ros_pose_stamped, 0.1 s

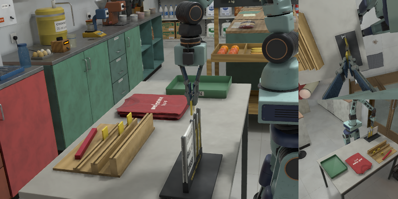R 309 204 1090, 0 1 -100, -100 2 0, 5. Base. Camera 90 1330 1498, 29 -90 -33, -96 -29 -7
pose: {position: {x: 0.3093, y: 0.2041, z: 1.0904}, orientation: {x: -0.701, y: 0.713, z: 0.002, w: 0.002}}
gripper: {position: 0.0046}
base: {forward: 0.0000, left: 0.0000, turn_left: 0.000}

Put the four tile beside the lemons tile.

pose: {position: {x: 0.3080, y: 0.2035, z: 1.0864}, orientation: {x: -0.701, y: 0.713, z: 0.000, w: -0.002}}
gripper: {position: 0.0000}
base: {forward: 0.0000, left: -0.0001, turn_left: 0.000}
